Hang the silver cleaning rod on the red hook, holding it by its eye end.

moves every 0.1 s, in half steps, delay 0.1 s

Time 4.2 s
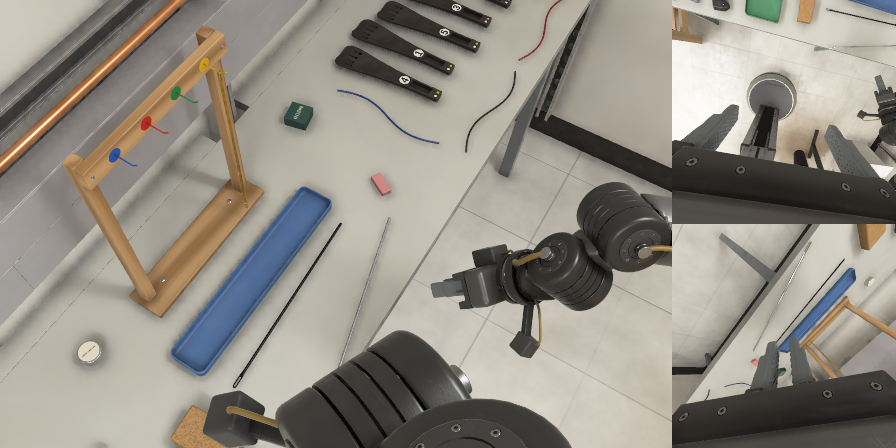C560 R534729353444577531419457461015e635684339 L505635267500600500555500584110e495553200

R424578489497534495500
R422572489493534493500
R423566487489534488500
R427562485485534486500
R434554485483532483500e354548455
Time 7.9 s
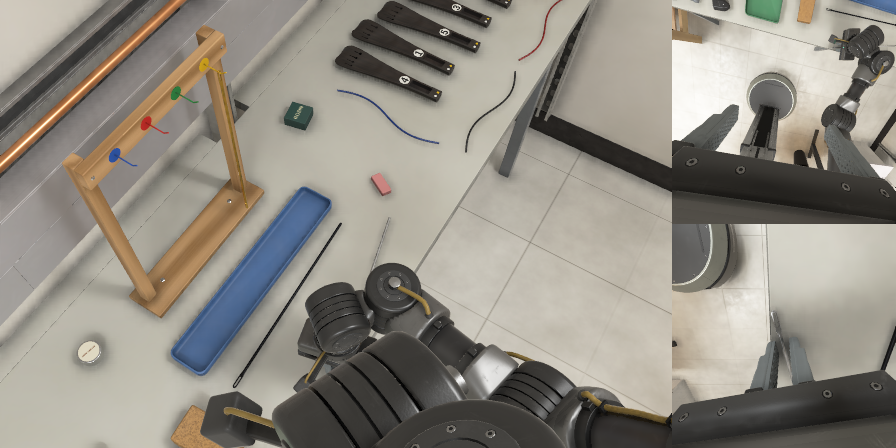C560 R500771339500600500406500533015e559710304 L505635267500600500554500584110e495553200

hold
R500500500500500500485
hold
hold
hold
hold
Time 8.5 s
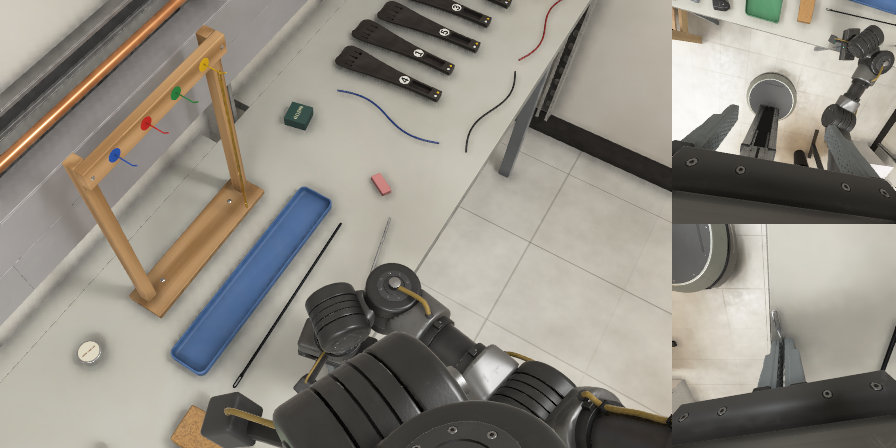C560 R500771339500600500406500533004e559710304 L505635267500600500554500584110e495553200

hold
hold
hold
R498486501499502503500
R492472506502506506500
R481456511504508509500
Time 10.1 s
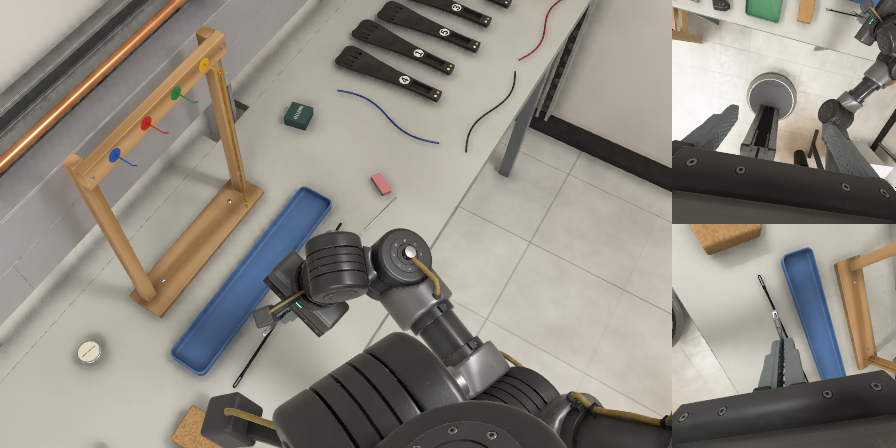C560 R478739352459590513435461565004e552707302 L505635267500600500554500584110e495553200

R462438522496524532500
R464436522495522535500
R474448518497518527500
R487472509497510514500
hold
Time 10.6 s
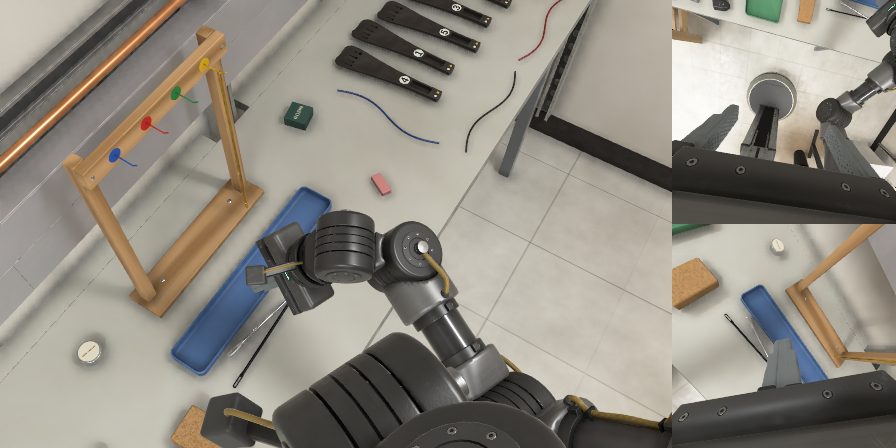C560 R471726357442579517456451576000e550707300 L505635267500600500554500584110e495553200

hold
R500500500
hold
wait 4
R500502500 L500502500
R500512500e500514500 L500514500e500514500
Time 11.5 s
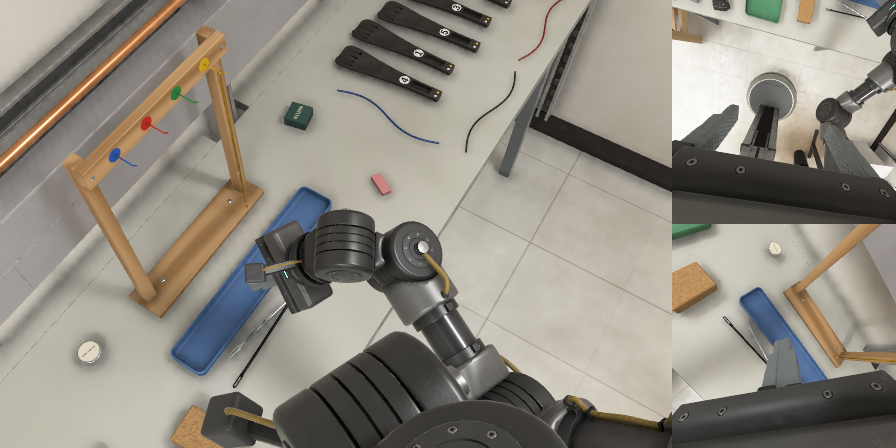C560 R471726357441579517457451576000e550707300 L505635267500600500554500584110e495553200

R500530500e499530498 L500530500e500530500
R500546500e502544499 L500546500e498544501
R499556498e508550502 L500556500e495548503
R500552500e507548503 L500552500e497548502
R500548500e504546502 L500546500e498546501
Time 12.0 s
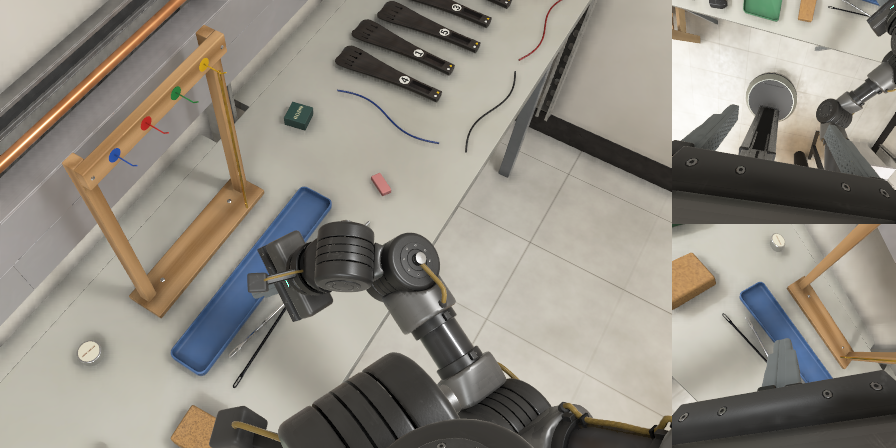C560 R470736357441579517456451576000e551717300 L505645267500600500554500584110e494563201

R500542500e498544501 L502542499e502544499
R502544499e500546500 L501544497e500544500
R502544499e499544498 L499544498e500544500
R500544500e500544500 L498544501e500544500
R500536500e493540497 L500536500e503542498
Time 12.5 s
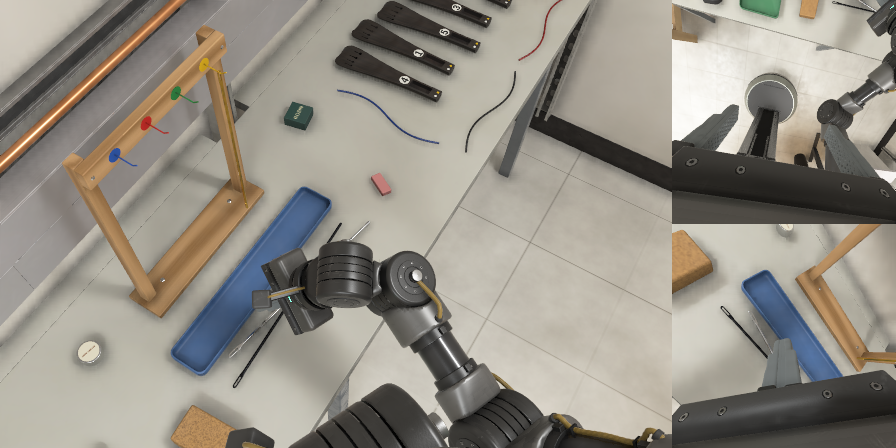C560 R471747357441579517457451576000e551728300 L505656267500600500554500584110e494575201

R500520500e488528496 L500520500e507530495
hold
hold
hold
hold
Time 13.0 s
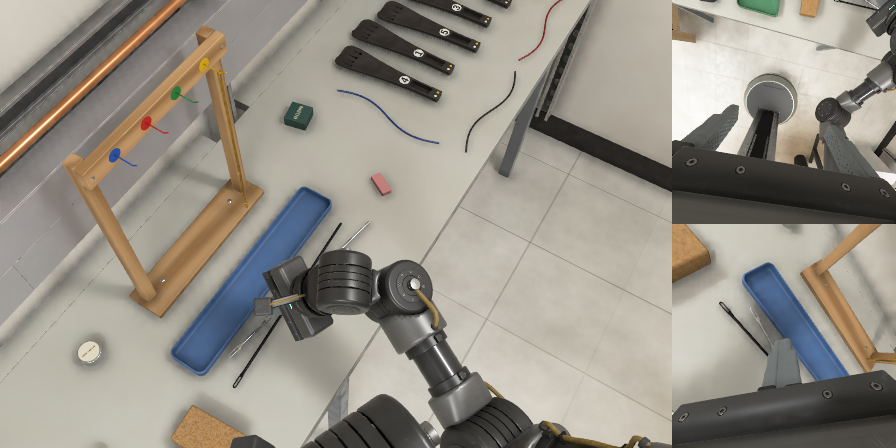C560 R470751357441579517457451576000e550732300 L505660267500600500554500584110e495578200

hold
R492506498498498494514
R484510499496496488500
R479516498496494481500
R479522498496492476500
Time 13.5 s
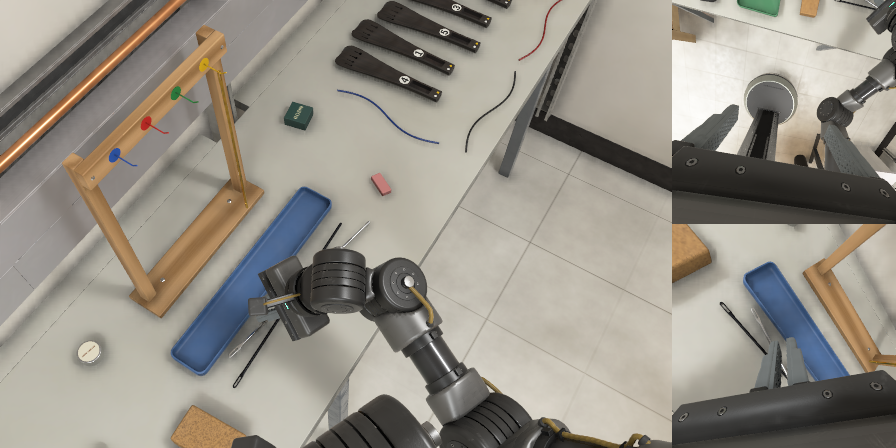C560 R469752357445582515453455576014e548729303 L505660267500600500554500584110e495578200

R481530496493490468500
R483532497492490464500
R485534496491488462500
R488532494491488462500
R493528490492488464500
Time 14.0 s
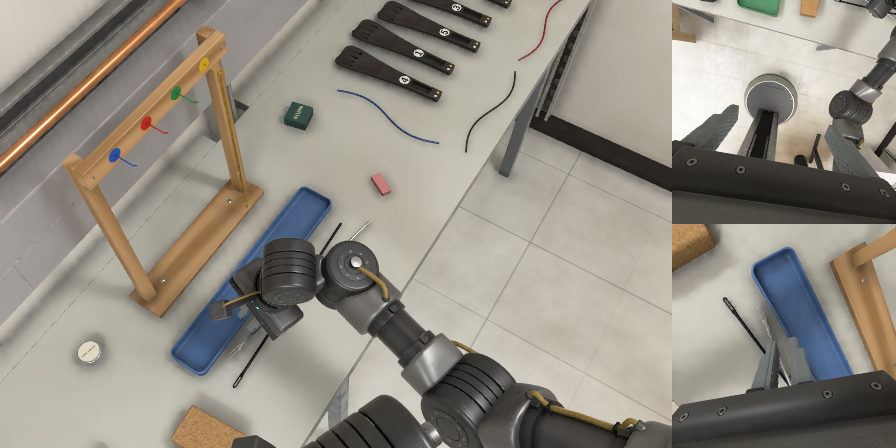C560 R464760356470595505436476573014e540715314 L505660267500600500554500584110e495578200

R496524491493490468500
R500520490493492473500
R502514492496494476500
R504510492497496482500
R504506495499496488500
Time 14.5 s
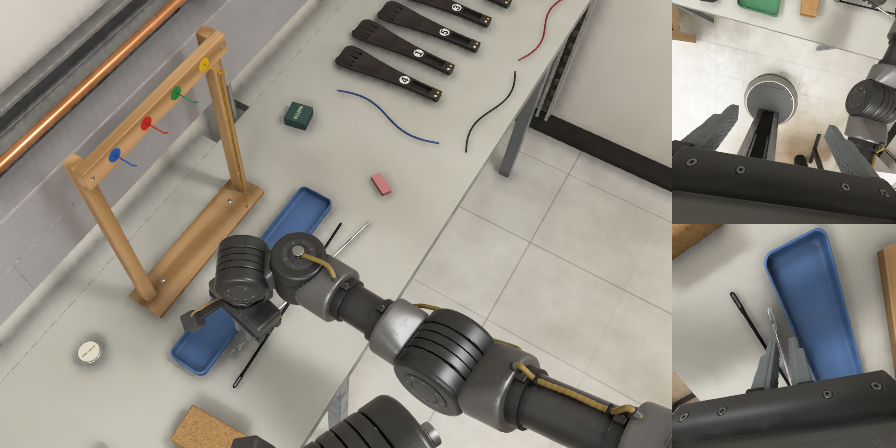C560 R464766354495600499427497569014e531699319 L505660267500600500554500584110e495578200

hold
hold
hold
R501506497
R501512497
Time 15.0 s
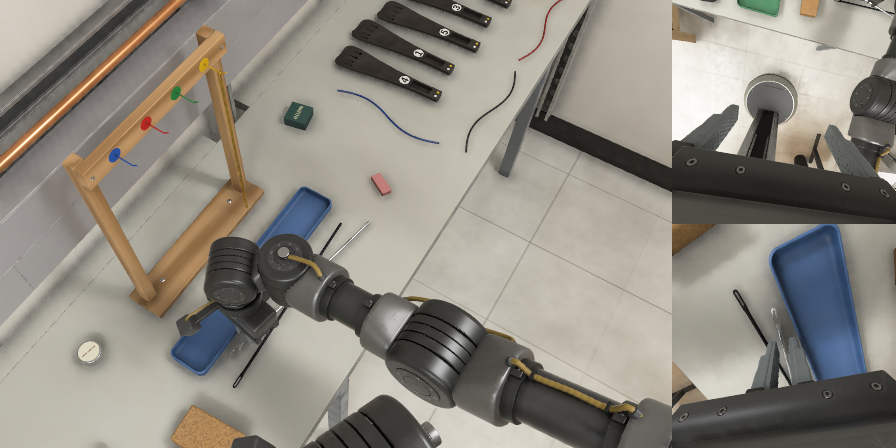C560 R464767353498600498426500568014e530698319 L505660267500600500554500584110e495578200

R501514497
R502514499
R501512497
R502510499
hold
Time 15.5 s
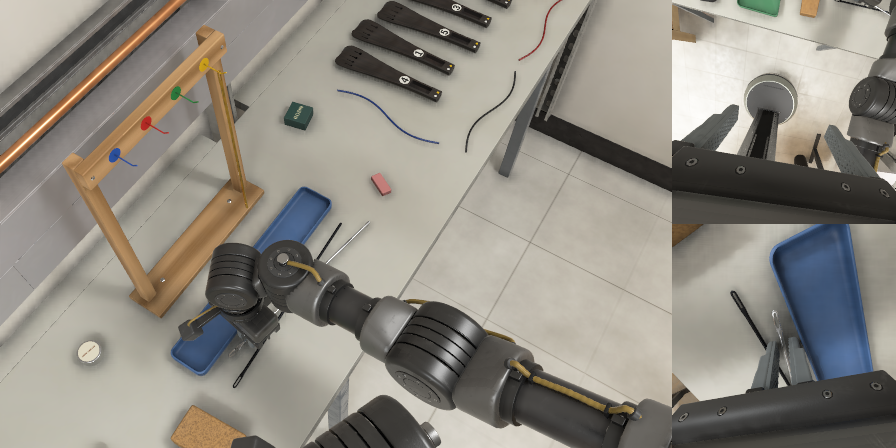C560 R464770353498600498426500567014e530698319 L505660267500600500554500584110e495578200

hold
hold
R500500500500500500486
hold
hold
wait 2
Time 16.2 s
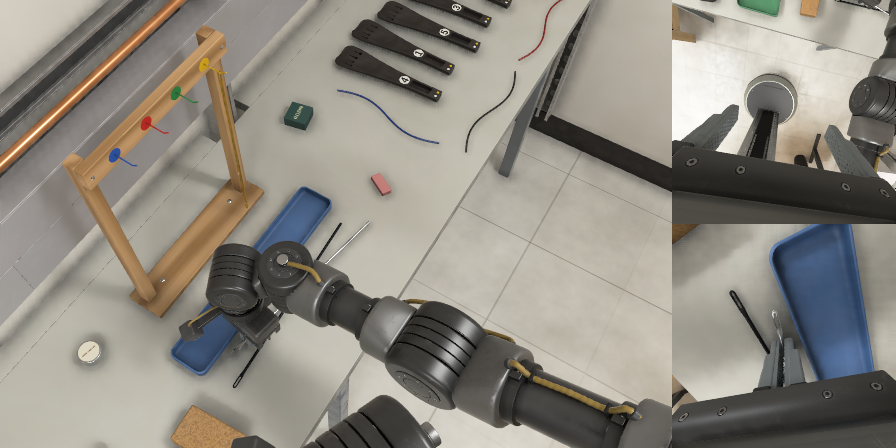C560 R464770353498600498426500567004e530698319 L505660267500600500554500584110e495578200

hold
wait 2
R496486501499504503500
R491470504502506506500e507508503
R483454514505510511500e508508504
R476444521506512515500 L502500499
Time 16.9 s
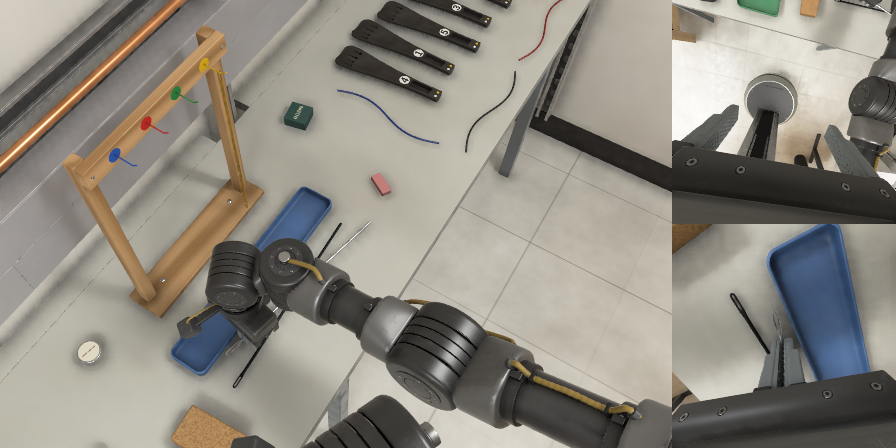C560 R463766354495600499428497570004e531700319 L505660267500600500555500584110e495578200

R472428527506516520500
R471416528508520526500
R473412524508522529500
R478414520507522532500
R483420517506522533500
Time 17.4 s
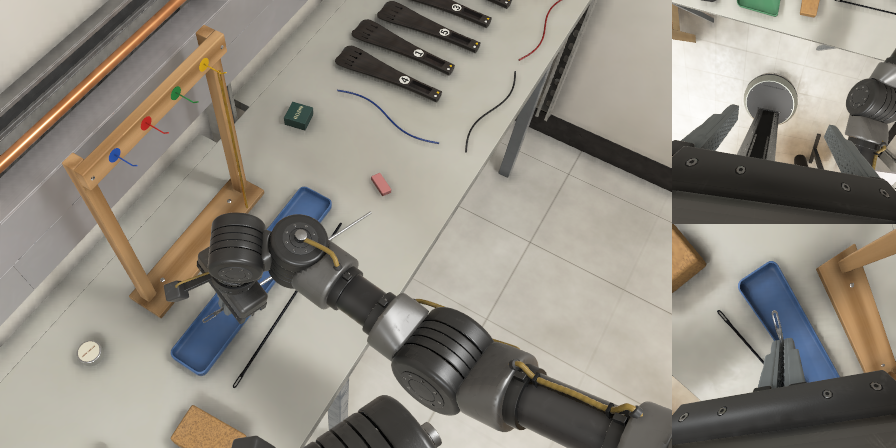C560 R456747360475597508443479579004e533704317 L505660267500600500554500584110e495578200

R489426515504524534500
R492428513504522534500
R494430512504522534500
R495432511502520535500
R497430509501520536500
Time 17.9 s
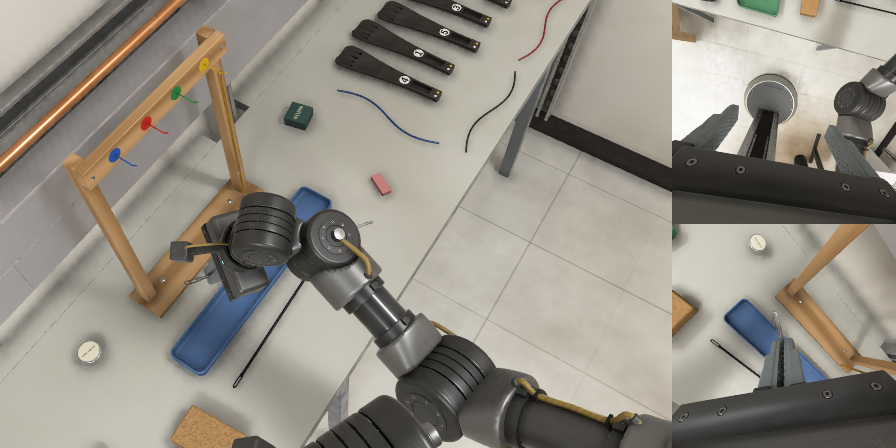C560 R454728364451585518468463587004e534712310 L505660267500600500554500584110e495578200

R500430510499520534500
R501430509499520534500
R502432511501518536500
R502432511501518536500
R502432513499518537500
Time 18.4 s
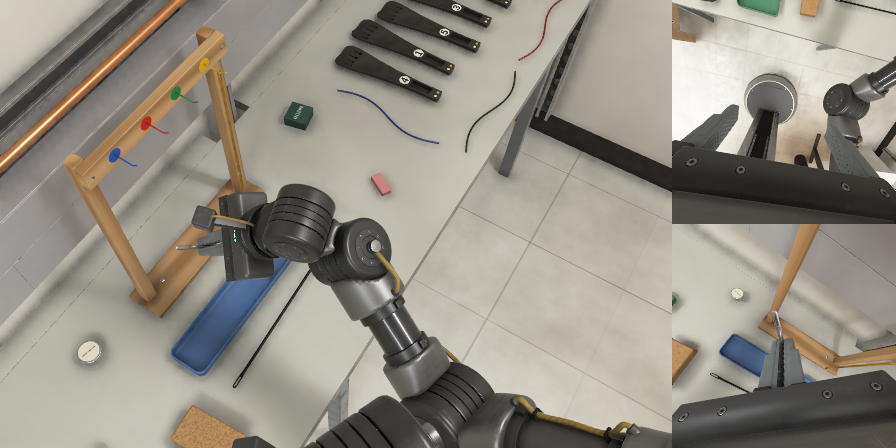C560 R454711366431567528495457590004e534716304 L505660267500600500554500584110e495578200

R503434515499518537500
R500438514499516537500e495508475
R500438517497516538500
R496440519496516537500
R498444521496516537500
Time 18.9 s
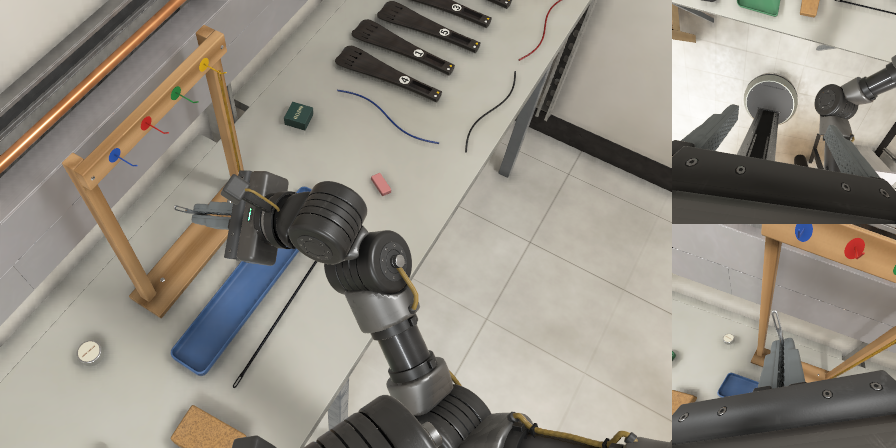C560 R454695370418543537521462590004e532717298 L505660267500600500554500584110e495578200

R495450521495514538500
R495456521493514539500
R494462523490514538500
R494470523489514537500e494502485
R490478524489514534500
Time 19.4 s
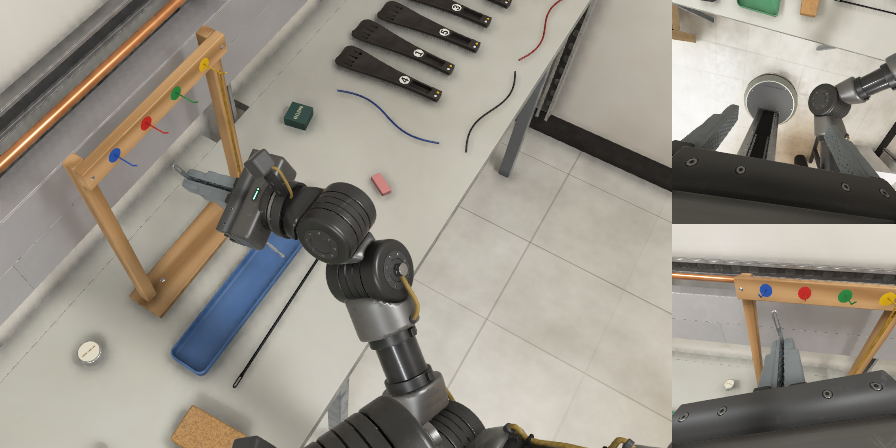C560 R452684375413518546542479588004e530717294 L505660267500600500554500584110e495578200

R488486525490514531500
R487492524492512527500
R486496519493508522500
R489498515494506516500
R492500510495504511500
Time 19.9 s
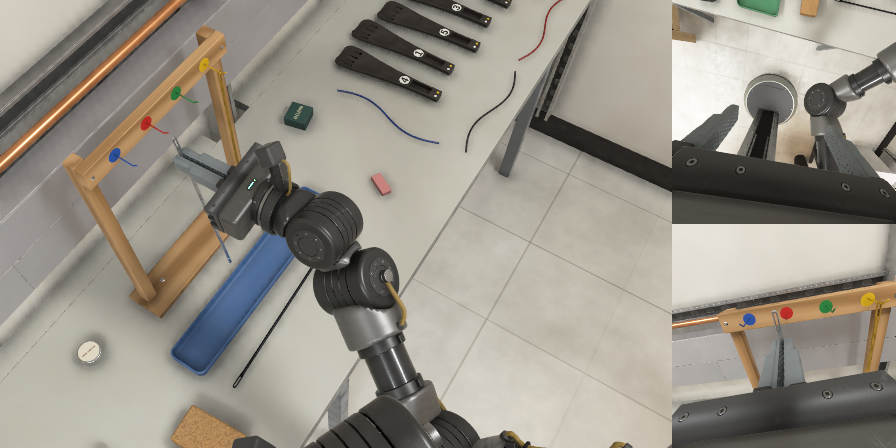C560 R449681381415502553553497585004e528716291 L505660267500600500554500584110e495578200

R496502505
hold
R500498500500502500500
hold
hold
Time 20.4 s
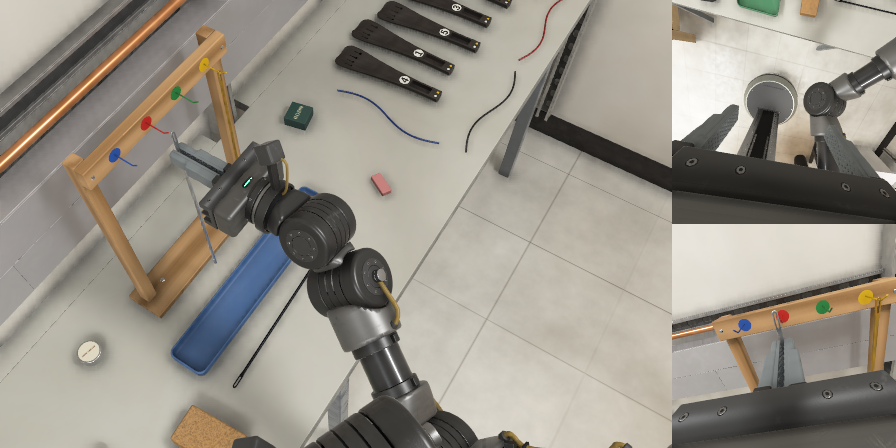C560 R449681382416500555555500584004e527715291 L505660267500600500554500584110e495578200

hold
R501504502
R502508506
R498508508
R493504507
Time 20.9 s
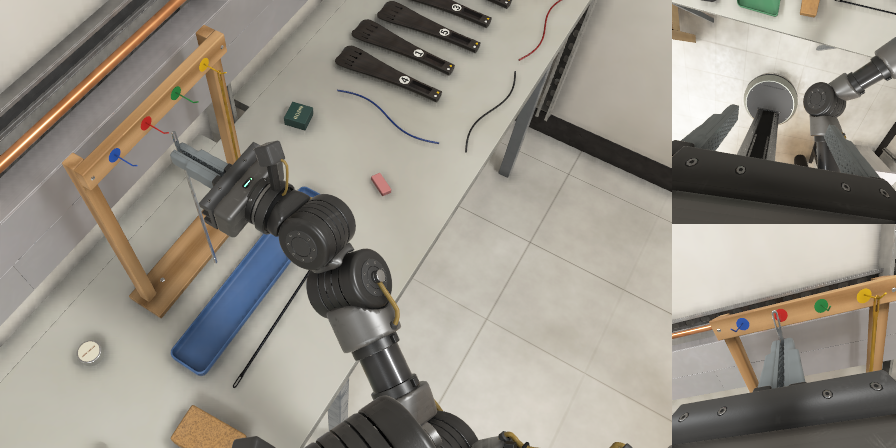C560 R449682383416500555555500584004e528715291 L505660267500600500554500584110e495578200

R492500506
R493498505
hold
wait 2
R501500502
R499500503
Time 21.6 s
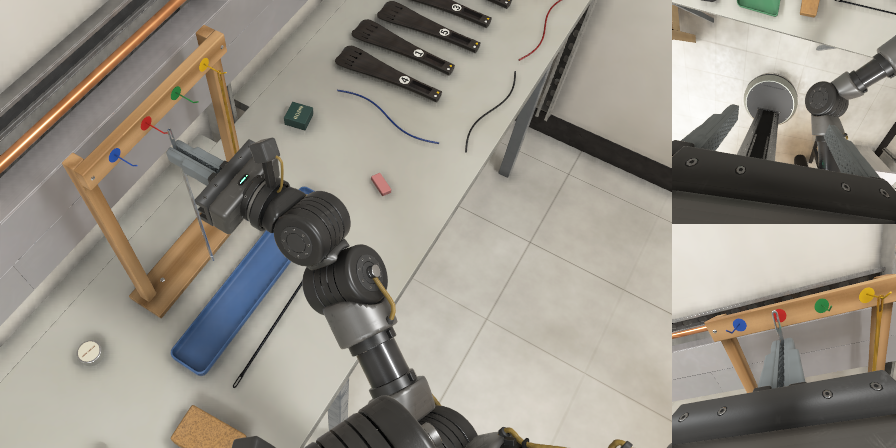C560 R447682384416500555555500584004e527714293 L505660267500600500554500584110e495578200

R495500503
R495500503
R493500505
R493500505
R490502507
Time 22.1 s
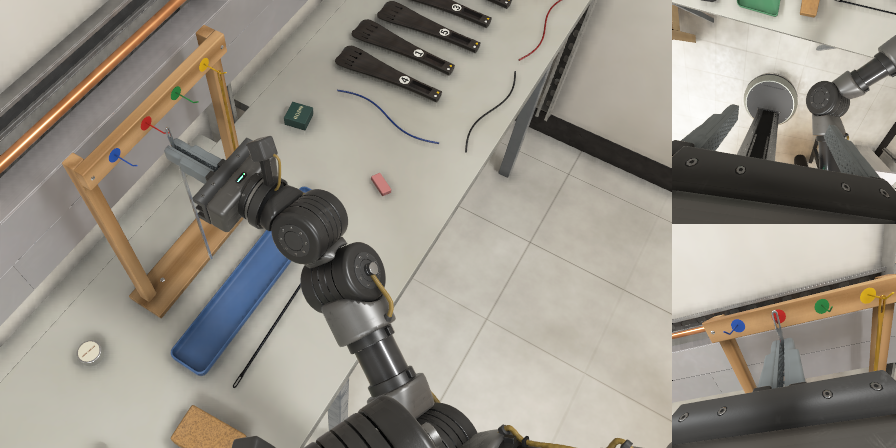C560 R446682385416500555555500584004e527714294 L505660267500600500554500584110e495578200

R490506507
R488510508
R488512508
R492510506
R495508503
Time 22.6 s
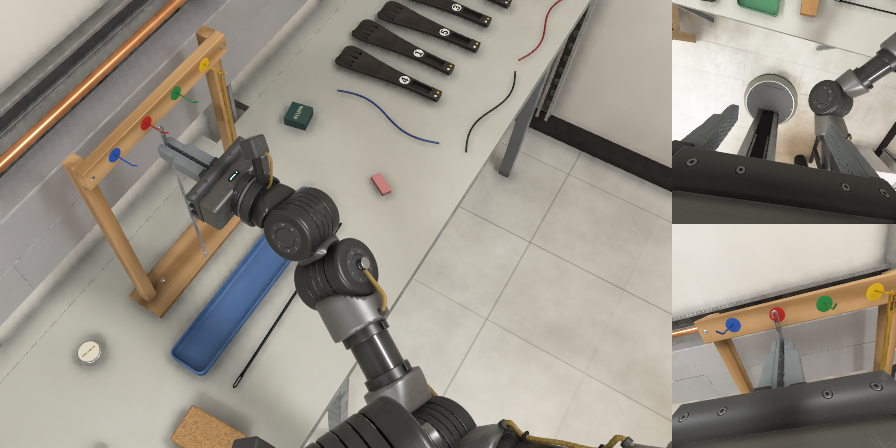C560 R443685387416500555555500584004e527713295 L505660267500600500554500584110e495578200

R497506502
R498504501
R500502500
hold
hold
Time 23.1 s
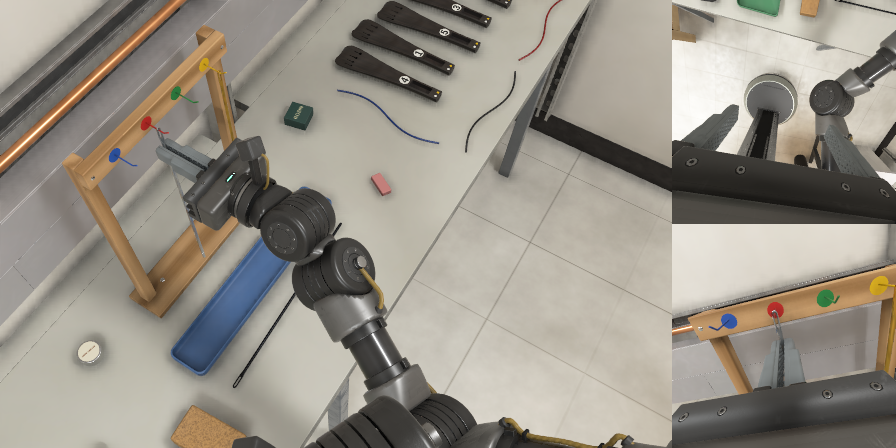C560 R443686387416500555555500584004e527713296 L505660267500600500554500584110e495578200

hold
R500500500500500500522
hold
hold
hold
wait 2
